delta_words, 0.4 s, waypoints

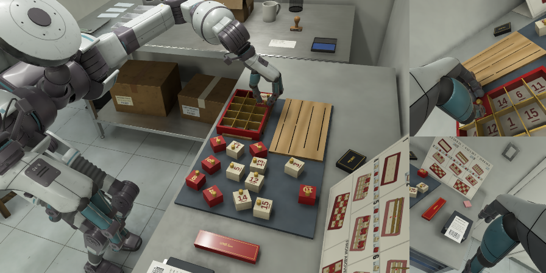R -259 481 345, -1 100 0, 93 1 -36, 119, tips 21 -14 152, 30 130 154, 6 130 155. L 153 698 1006, -2 100 -1, -96 -2 29, 16, tips 21 -41 153, 34 -78 154, 9 -77 154. Base. Camera 765, -6 65 76, 100 9 0

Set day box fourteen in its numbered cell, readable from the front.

R right 0 tipright 1t500500500 L left 9 up 26 near 29 tipaway 0 close 1t500500500i500502500m500501500 B500501500
